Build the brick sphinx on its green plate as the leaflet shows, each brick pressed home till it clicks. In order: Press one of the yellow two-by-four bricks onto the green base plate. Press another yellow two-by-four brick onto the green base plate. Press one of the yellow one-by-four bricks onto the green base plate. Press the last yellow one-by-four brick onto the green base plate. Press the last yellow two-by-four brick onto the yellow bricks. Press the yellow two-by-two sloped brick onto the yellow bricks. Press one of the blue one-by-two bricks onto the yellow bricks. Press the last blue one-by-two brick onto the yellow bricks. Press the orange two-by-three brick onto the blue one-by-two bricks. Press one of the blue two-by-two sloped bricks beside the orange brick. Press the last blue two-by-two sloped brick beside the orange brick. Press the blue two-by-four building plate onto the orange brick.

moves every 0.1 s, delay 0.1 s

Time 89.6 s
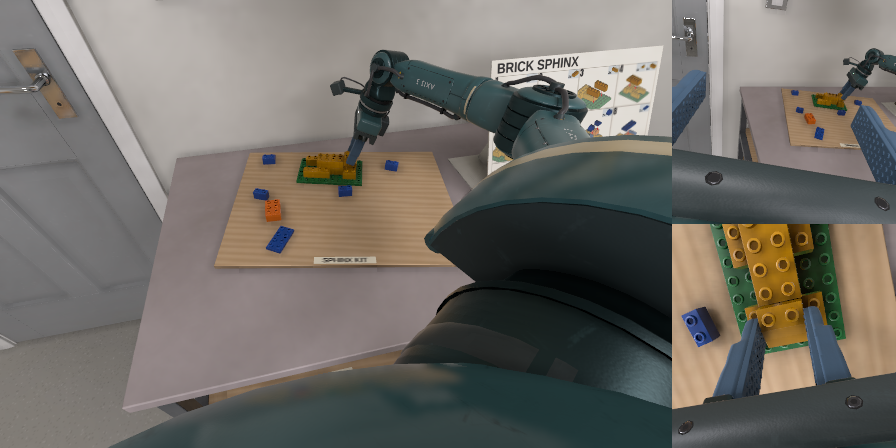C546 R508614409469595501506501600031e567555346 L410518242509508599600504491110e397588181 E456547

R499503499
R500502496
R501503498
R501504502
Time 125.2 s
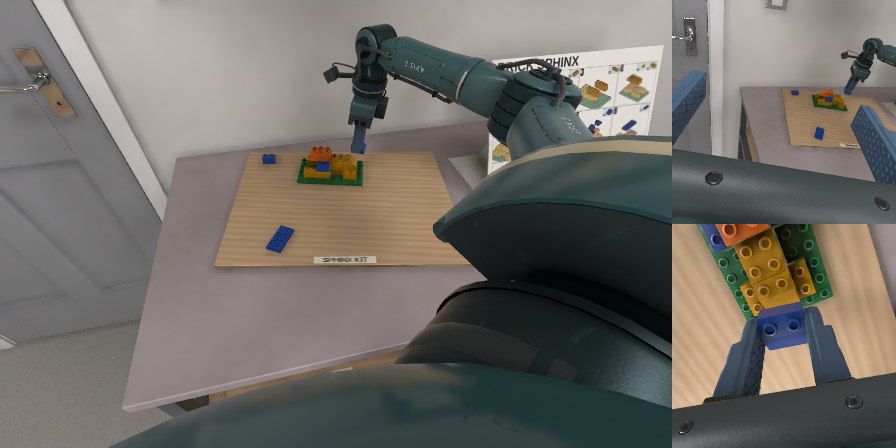C546 R512605408490599503525500597031e564551347 L410518242509508599600504491110e397588181 E456547

R490496497500520500500
R490496497500520501500
R490495497500520501500
R489495497500520500500
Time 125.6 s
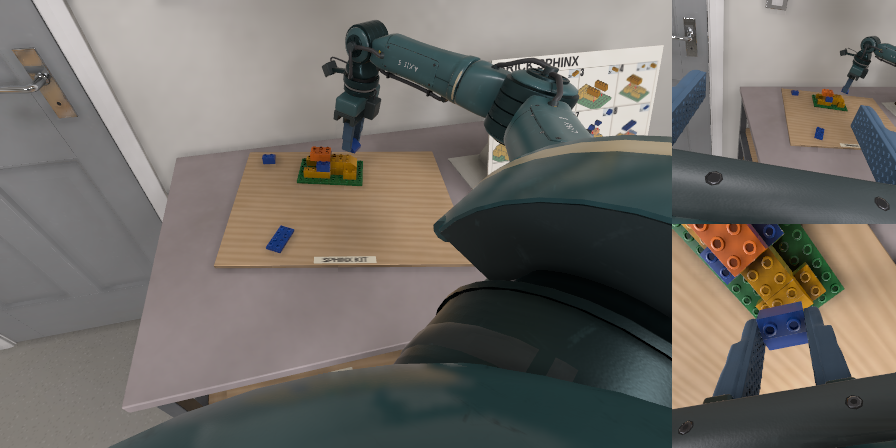C546 R507602407491599506555500584031e563551348 L410518242509508599600504491110e397588181 E456547

R489495497500520500500
R490496497500519500500
R491495497500520500500
R490495497499520500500
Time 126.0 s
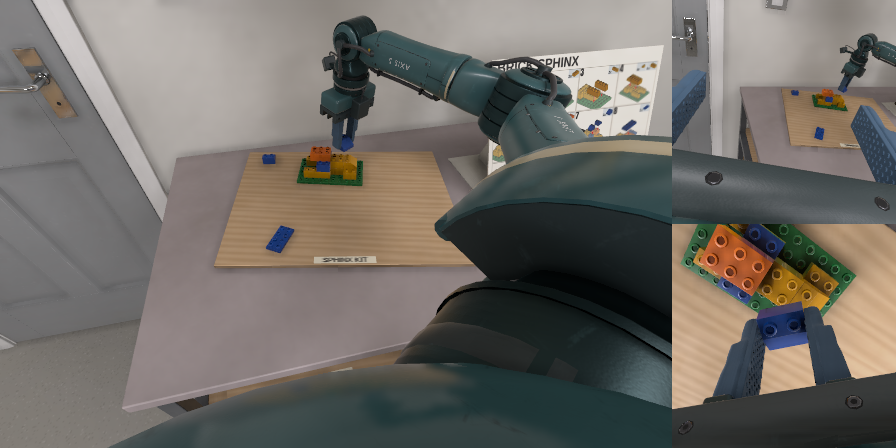C546 R503601406493599508574500567031e561551348 L410518242509508599600504491110e397588181 E456547

R490495497500520500500
R490495497500520500500
R491495497500520500500
R490495497500520500500
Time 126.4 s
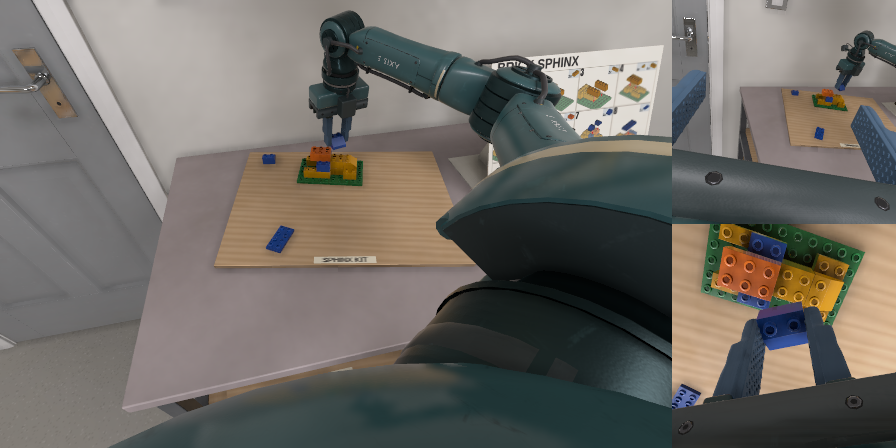C546 R499599405496599510590500543031e558551349 L410518242509508599600504491110e397588181 E456547

R490496497500520500500
R490496496500520500500
R490496497500519500500
R491499497500518500500
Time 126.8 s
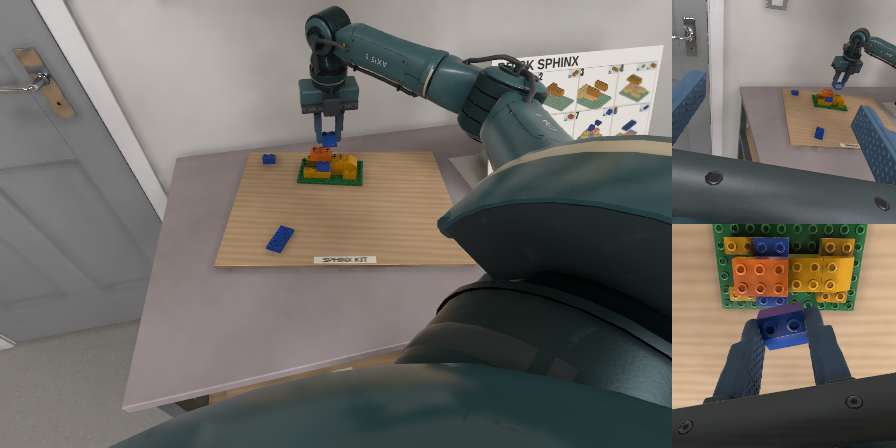C546 R495597403499599511599500515031e554551350 L410518242509508599600504491110e397588181 E456547

R492504497500517500500
R495513498500511500500
R498519500
R499516500
